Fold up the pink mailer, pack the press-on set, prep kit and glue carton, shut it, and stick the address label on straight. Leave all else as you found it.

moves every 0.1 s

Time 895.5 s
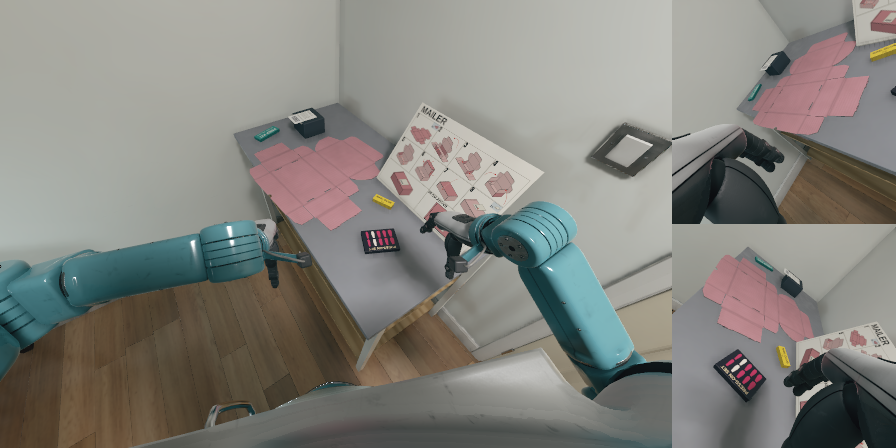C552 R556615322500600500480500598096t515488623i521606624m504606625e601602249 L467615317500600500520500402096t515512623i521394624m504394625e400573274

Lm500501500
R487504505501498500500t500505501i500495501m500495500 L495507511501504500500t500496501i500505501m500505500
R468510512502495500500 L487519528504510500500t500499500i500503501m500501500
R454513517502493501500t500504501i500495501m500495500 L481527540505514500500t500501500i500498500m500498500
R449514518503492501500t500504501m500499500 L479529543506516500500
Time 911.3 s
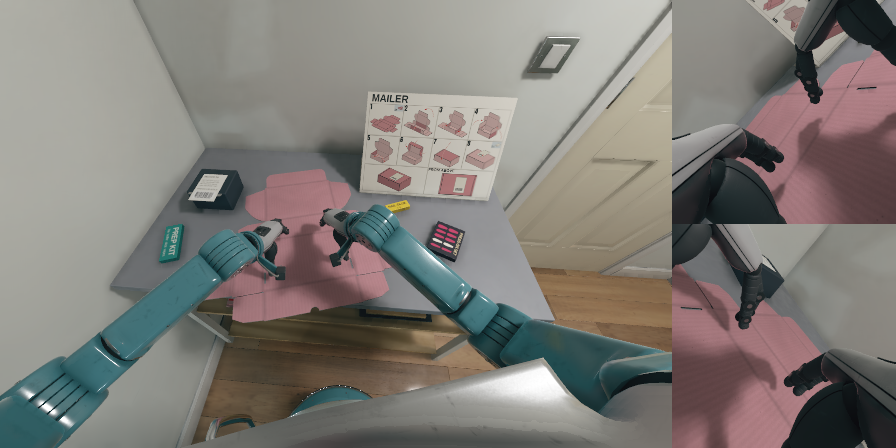C552 R499636344494599511449487585096t515488623i521606624m504607625e570607274 L463636334502599512484512402096t515512623i521394624m504394625e408598251

R513496515503494503500t500510501i500494501m500494500 L481495509505506498500t500490502i500510502m500506500
R525491529506489506500t500512501i500489501m500488500 L465491519508511497500t500485501i500515501m500512500
R531488536508487507500t499513500i500491500m500488500 L455488524510513496500t499487500i500512500m500511500e462473496
R532488537509486508500t499512500i500494499m500488500 L454487525510513496500t499490500i500509500m500512500e463469498
R532488536508486508500t500512500i500492499m500488500 L455487523510513496500t500489500i500511500m500512500
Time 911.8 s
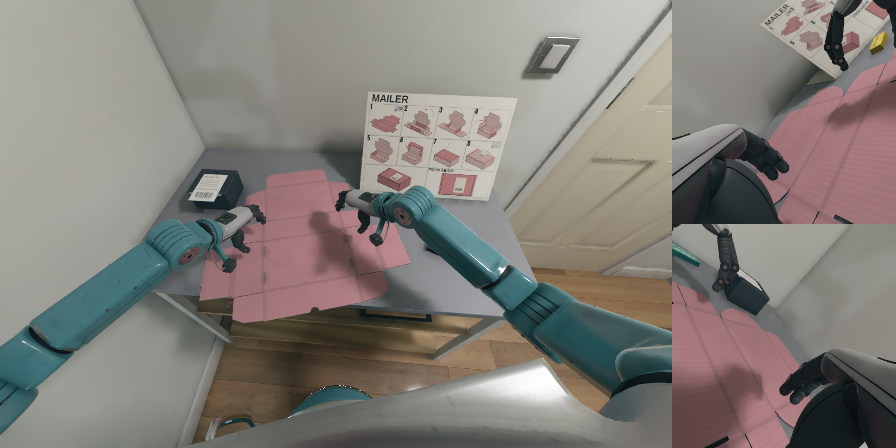C552 R510631358482596519436474573073t515505624i521592626m504592625e584600280 L446632344510597524468526409071t515495624i521411626m504407625e393589249

R531489535508487507500t500513500i500490499m500488500 L458488522510513495500t500487500i500511500m500512500
R524494529506490506500t500512500i500490500m500488500 L465493520508510496500t500489500i500510500m500512500e479464511
R517500521504493505500t500510500i500488500m500488500 L473499516506507497500t500490500i500511500m500512500e489473512
R512504516504494504500t500509500i500488500m500488500 L479503513505506498500t500491500i500512500m500512500e498490508
R510508515504494503500t500508500i500488500m500493500 L483507511505505498500t500492500i500506500m500506500
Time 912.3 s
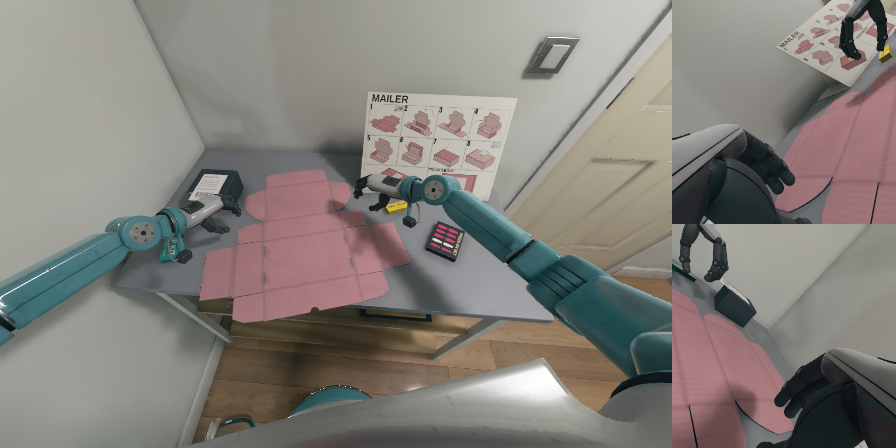C552 R522629373468591525428459556034t515523624i521573625m504571625e592591287 L428629354520591535455541421033t515477625i521431626m504429626e385575254

R504519510t500502500i500495500m500495500 L492518509t500497500i500504500m500506500
R498526506t500503500i500496500m500497500 L500527506i500502500m500501500
R497520501t501504499i500497499m500497499 L503520503t501493498i500507498m500504499
R499507500t501514496i500490497m500495498 Lt500498500i500501500m500502500
Rt500503500i500498500m500499500
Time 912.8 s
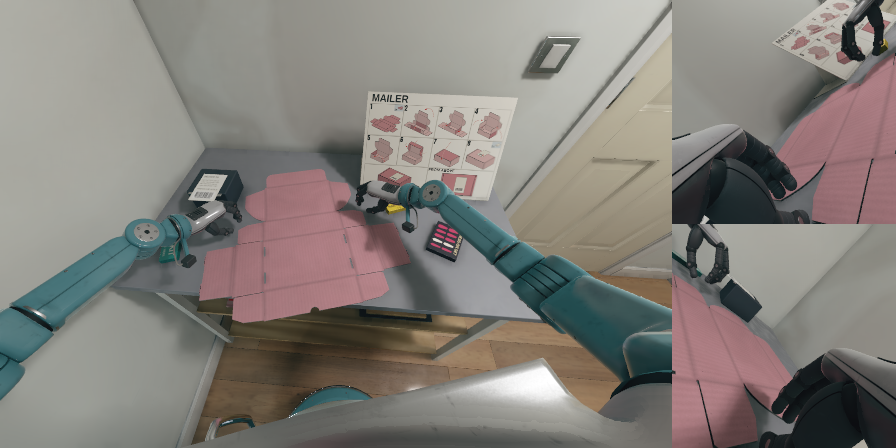C552 R522637375466591525428458555016t516533622i521563624m504565624e587593288 L427637356522591536454542422023t515472624i521435625m504433625e391582255

Rt500507498i500495499m500497499
Rt499493502i500504502m500502501
hold
hold
L499500500
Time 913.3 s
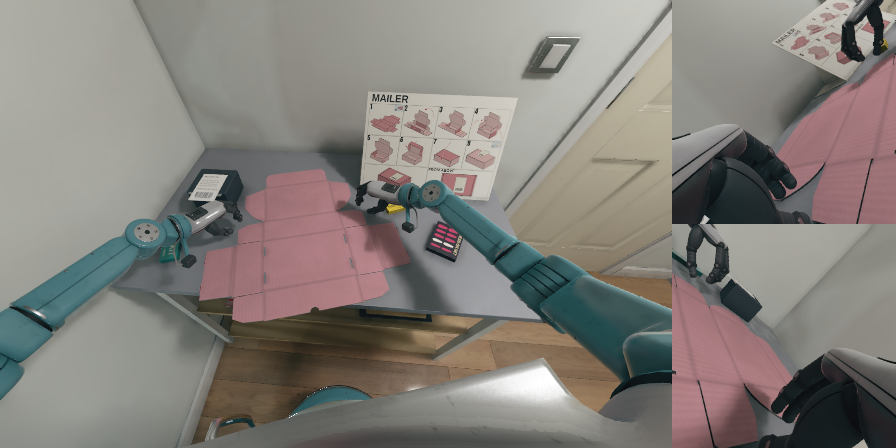C552 R522637375466591525427458555024t515527624i521566626m504567625e587593288 L427637356522591536454542422025t515473625i521434626m504433626e391582255

hold
hold
R500501500
R499505500 L502505500
R498509500500499501500 L503510500500501500500
R498509500 L503511500
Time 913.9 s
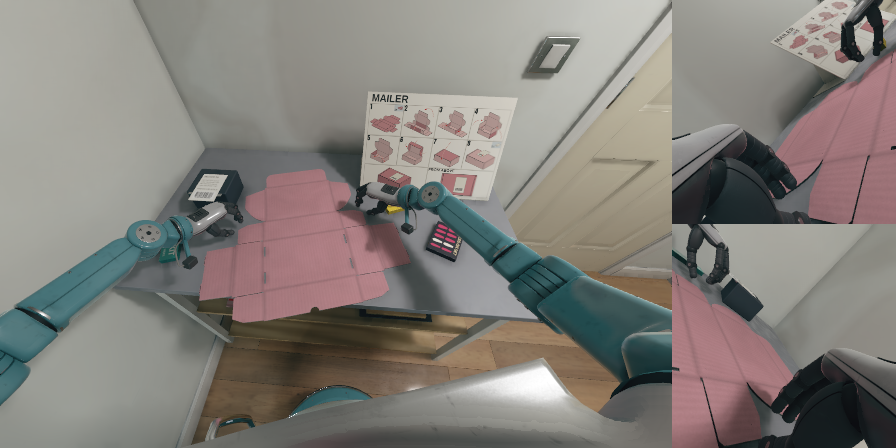C552 R522639375466591525427458554025t515527624i521566626m504567625e586594288 L428639356522591536453542422025t515473625i521434626m504433626e392584255

R498507500 L502508500
hold
hold
hold
Rt501499500
R500501500501500501500 L501501500501500500500
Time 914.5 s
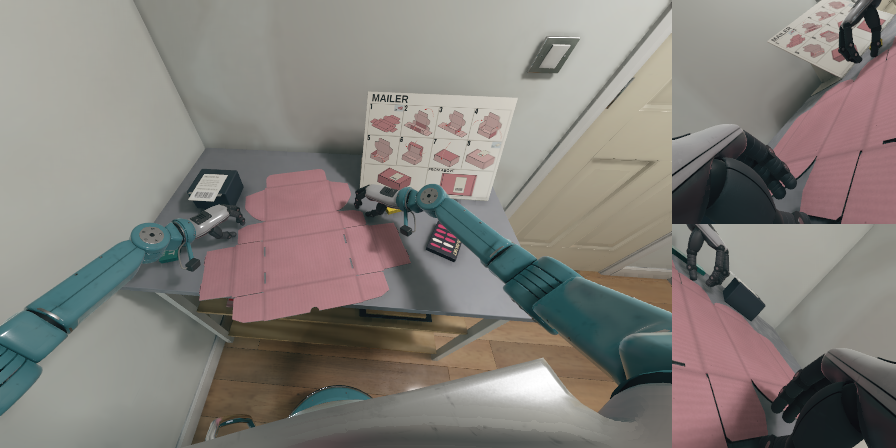C552 R521641375465590525427457554024t515527624i521566626m504567625e584594288 L428641356522591536453542423025t515473625i521434626m504433626e394585255

R500502498505500506500 L502501499507500496500
R499503496508501510500 L503501498512499493500
R496503496506501508500 L504502498509499495500
R493502497t501498501 L507501500
R493497499t501497501 L506496502501500500500t501501500
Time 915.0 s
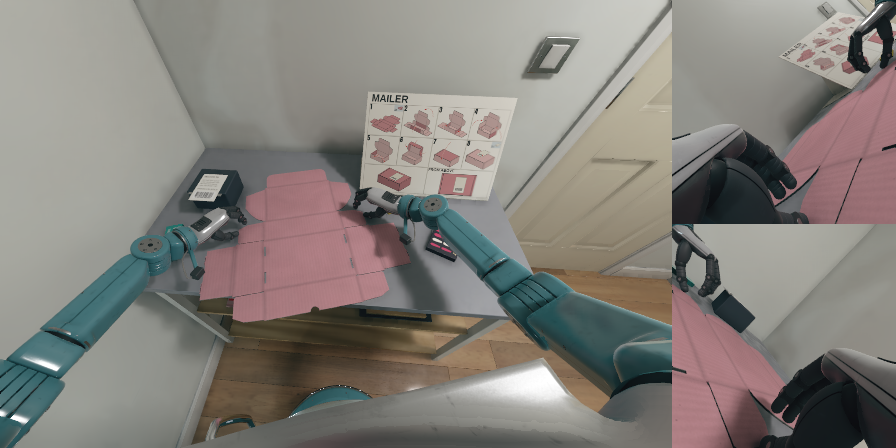C552 R520640374457584533433446550024t513527624i521566626m504567625e582599284 L430640356527584547457554428025t513474625i521434626m504433626e398592251

R495491500t502497501 L505490502t502501500
R495484500499500499500e511491505 L505483502499500500500
R493479499498500497500t504501500 L507478503497500502500t504497500
R488476499496500495500t505503500 L512475504494500503500t504496499e477460519
R483476499495500494500t505505499 L517476505492500504500t505495499e478450527
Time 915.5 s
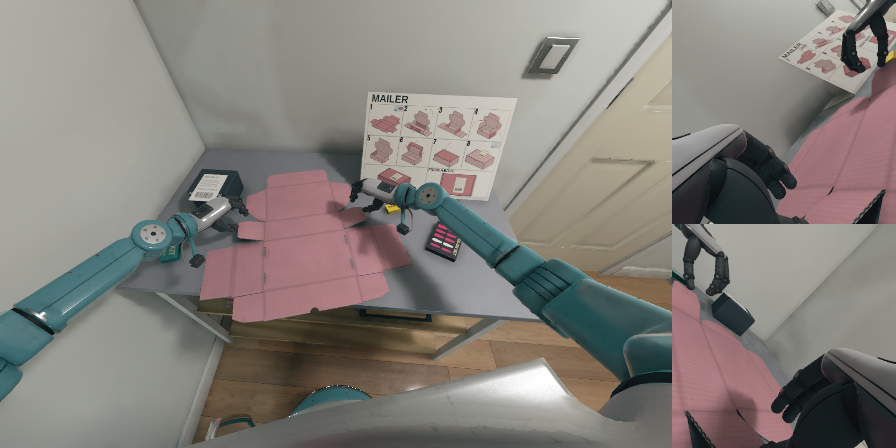C552 R516632374462588529430452552030t512521625i521566626m504567625e588594287 L433631358524588542455548425029t512477625i521434626m504433626e391583254

R478479498495500494500t506506499 L520480505492500503500t506494499
R474484497495500494500t506508499 L523484505493500503500t506493499
R482488498t507508499 L516488504t506493499
R502495501499500501500t508509499 L497495499499500499500t506495500
R520506504501500503500t506507499 L479505496502500498500e492502489
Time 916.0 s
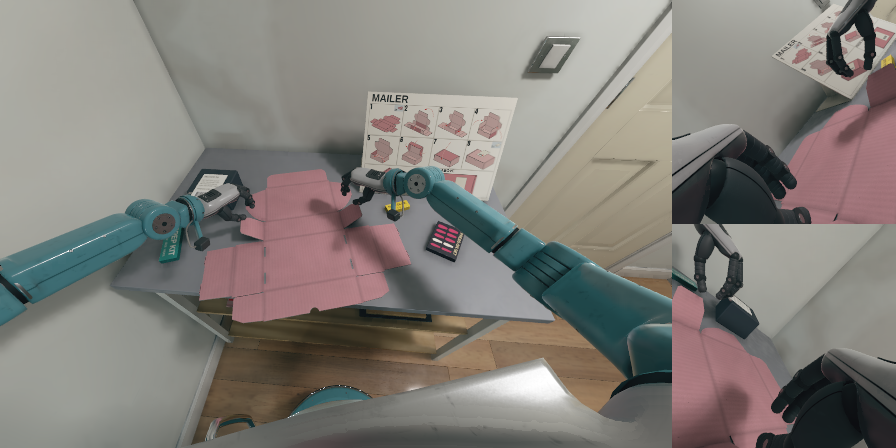C552 R512625373468591525427459555022t519529624i521566626m504567625e587589292 L437625358521591535453541422022t518470624i521434626m504433626e387569262

R527517504503500504500t501502500 L472516494504500498500t500501501e498521481
R526526503503500504500t497498500 L474526494504500498500t497503501
R517528503503500504500t496496500 L484528496504500498500
R506525501502500503500 L495525498504500498500
R495516498502500502500 L505515500503500499500t499501500
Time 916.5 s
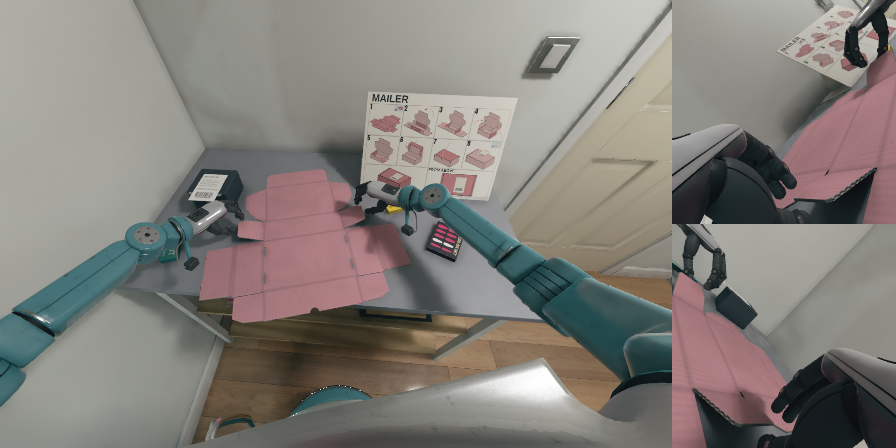C552 R520637375462588529430452553024t516527624i521566626m504567625e588593287 L429637356525588541455548424024t516472625i521434626m504433626e391584253

R489504497 L510504502
R487492497 L513491503
R485482498 L515483503
R481479496501500502500 L519480503503500498500
R477482494503500504500t499500501 L524482503505500497500
